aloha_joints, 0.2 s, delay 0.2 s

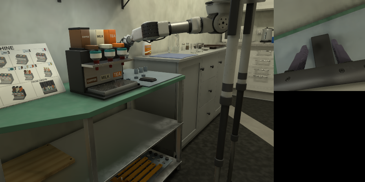R joints -51 86 100 86 117 46 -39, 944 61 881, 63 -10 -77, -14 -99 1, 57. Torso joints 665. Base. Camera -131 1164 1103, 60 -75 -27, -79 -62 -3
[-0.892, 1.504, 1.737, 1.495, 2.035, 0.803, -0.678, 0.51, 0.665, 0.000, 0.000, 0.000]

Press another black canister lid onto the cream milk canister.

[-0.889, 1.493, 1.743, 1.487, 2.046, 0.796, -0.679, 0.64, 0.665, 0.000, 0.000, 0.000]
